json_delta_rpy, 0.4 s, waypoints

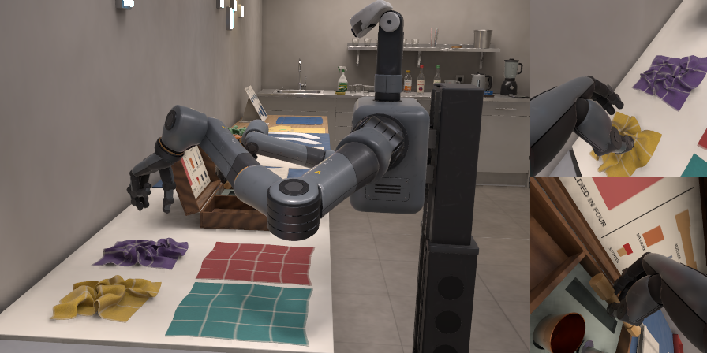R 559 -566 941, 3 -43 -90, 100 6 1, 11, tips 17 29 124, 24 58 125, 6 55 124, -14 43 56. L 569 197 1051, -1 -1 -100, -94 34 1, 49, tips 17 -14 124, 27 -80 125, 6 -80 124, -13 -40 66. Base. Camera 118 1498 1415, 15 -97 -21, -99 -15 1

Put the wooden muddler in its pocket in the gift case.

{"right": {"position": {"x": 3.6, "y": -2.3, "z": -26.3}, "rotation": {"roll": -0.2, "pitch": -0.2, "yaw": 0.0}, "grip": 0.01, "thumb": {"thumb_x": 3.0, "thumb_y": 15.9, "thumb_z": -4.2}, "index": {"index_x": -1.0, "index_y": -11.2, "index_z": -4.1}, "middle": {"middle_x": 0.0, "middle_y": -4.4, "middle_z": -1.6}, "ring": {"ring_x": 0.1, "ring_y": 0.0, "ring_z": -0.1}}, "left": {"position": {"x": -0.2, "y": 0.4, "z": -0.3}, "grip": 0.52, "thumb": {"thumb_x": 0.1, "thumb_y": -0.3, "thumb_z": 0.0}, "index": {"index_x": -0.2, "index_y": 0.1, "index_z": 0.0}, "middle": {"middle_x": 0.0, "middle_y": -0.1, "middle_z": 0.0}, "ring": {"ring_x": -0.2, "ring_y": 0.4, "ring_z": -0.4}}, "base": {"forward": -0.1, "left": 0.0, "turn_left": 0.0}}
